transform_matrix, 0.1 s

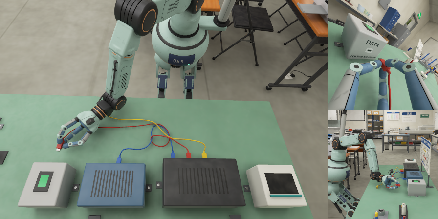R 555 -480 62, 75 -66 -8, -66 -75 9, 11, tips 0 -13 145, 12 6 145, -13 6 145. Base. Camera 806 -148 713, -53 6 -85, 2 100 6
matrix: 0.114 -0.656 0.746 0.555 0.013 -0.749 -0.662 -0.480 0.993 0.085 -0.076 0.062; gripper: 0.011; thumb: 0.000 -0.013 0.145; index: 0.012 0.006 0.145; middle: -0.013 0.006 0.145
base: 0.000 0.000 0.000

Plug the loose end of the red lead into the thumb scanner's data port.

matrix: 0.121 -0.629 0.768 0.565 0.020 -0.772 -0.636 -0.480 0.992 0.092 -0.081 0.058; gripper: 0.008; thumb: 0.000 -0.014 0.145; index: 0.010 0.006 0.145; middle: -0.010 0.006 0.144
